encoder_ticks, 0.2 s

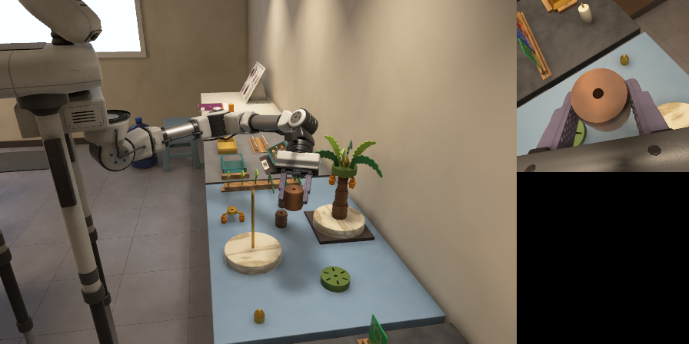R joints -15 92 78 88 48 72 57, 626 -406 240, -46 -61 -65, -79 61 -1, 49. Torso joints 588. Base. Camera 202 -1088 674, 39 82 -41, 90 -43 0
1881,3098,2940,3048,2590,2865,2697,49,588,0,0,2048

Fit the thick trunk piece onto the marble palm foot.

1837,3094,2910,3075,2552,2943,2736,40,589,0,0,2048
